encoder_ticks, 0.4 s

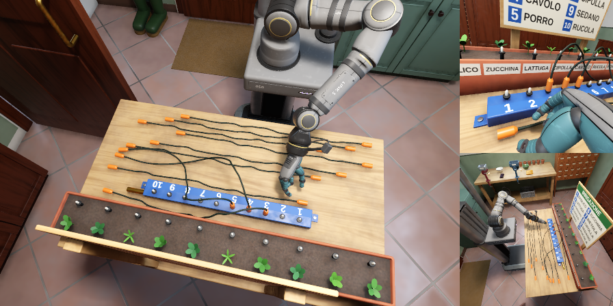R joints -84 72 -65 127 -31 -28 151, 505 122 44, 40 42 -82, 73 -69 0, 22, tips 12 16 104, 13 63 105, 6 37 62. Torso joints 580. Base. Camera 795 17 892, -40 -12 -91, -20 98 -4
1088,2870,1308,3491,1694,1728,3768,22,12,16,104,13,63,105,6,37,62,580,0,0,2048

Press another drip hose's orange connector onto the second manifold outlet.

1132,2846,1398,3373,1766,1893,3730,22,12,16,104,13,63,105,6,37,62,581,0,0,2048
